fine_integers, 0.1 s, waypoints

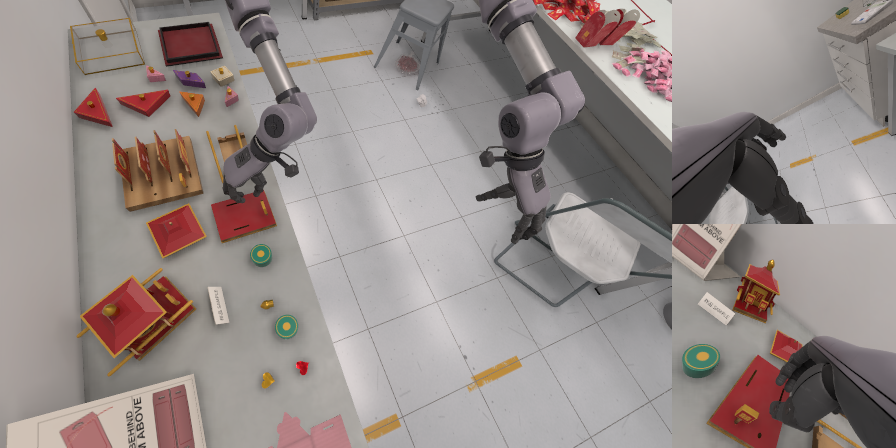R 212 -437 902, 1 -1 -100, -23 -97 0, 21, tips 15 29 124, 22 65 125, 5 64 125, -11 40 62, -27 37 58. L 609 -15 1001, 0 0 -100, -100 0 0, 96, tips 15 12 123, 26 -105 124, 5 -106 125, -16 -106 122, -40 -102 103. Base. Camera 609 -538 1570, -29 32 -90, 58 81 10
21165,-43685,90250,31151,-3703,103,2074,1511,2892,12410,2206,6491,12526,500,6441,12480,-1140,4028,6230,-2702,3736,5829,60898,-1470,100146,22211,-22206,-4,9600,1502,1197,12309,2592,-10542,12444,500,-10619,12530,-1612,-10633,12168,-3972,-10202,10318,0,0,0

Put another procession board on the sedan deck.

15408,-48089,91076,31157,-3708,97,2087,1517,2846,12412,2232,6512,12527,500,6459,12480,-1148,4015,6524,-2729,3735,5762,60911,-1451,100152,22221,-22215,-7,9600,1500,1194,12310,2592,-10540,12445,500,-10616,12531,-1611,-10633,12168,-3972,-10201,10319,62,17,6
